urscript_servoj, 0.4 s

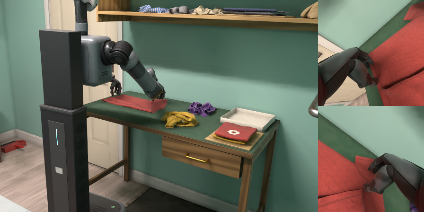R joints 33 27 -42 85 10 -71 59, 660 -146 42, 1 0 -100, 98 -18 1, 45, tips 17 16 124, 26 77 125, 6 78 125, -15 78 121. L joints 22 30 -31 94 19 -64 30, 630 174 38, 0 0 -100, -99 15 0, 45, tips 17 -16 124, 26 -77 125, 6 -78 124, -15 -78 121. Torso joints 680. Base. Camera -1280 -1093 637, 86 41 -29, 44 -90 3
servoj([0.5674, 0.4699, -0.7347, 1.4891, 0.1680, -1.2309, 1.0249]) # right
rq_move(135) # right
set_thumb([0.017, 0.016, 0.124]) # right
set_index([0.026, 0.077, 0.125]) # right
set_middle([0.006, 0.078, 0.125]) # right
set_ring([-0.015, 0.078, 0.121]) # right
servoj([0.3806, 0.5218, -0.5370, 1.6456, 0.3359, -1.1124, 0.5263]) # left
rq_move(136) # left
set_thumb([0.017, -0.016, 0.124]) # left
set_index([0.026, -0.077, 0.125]) # left
set_middle([0.006, -0.078, 0.124]) # left
set_ring([-0.015, -0.078, 0.121]) # left
set_torso([0.680])
set_base([0.000, 0.000, 0.0000])

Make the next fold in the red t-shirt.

servoj([0.5826, 0.4661, -0.7309, 1.4719, 0.1763, -1.2279, 1.0178]) # right
set_index([0.027, 0.077, 0.125]) # right
set_middle([0.006, 0.077, 0.125]) # right
set_ring([-0.016, 0.077, 0.121]) # right
servoj([0.4027, 0.5170, -0.5353, 1.6249, 0.3440, -1.1140, 0.5210]) # left
set_middle([0.006, -0.077, 0.124]) # left
set_ring([-0.016, -0.078, 0.121]) # left
set_base([0.000, 0.000, -0.0004])
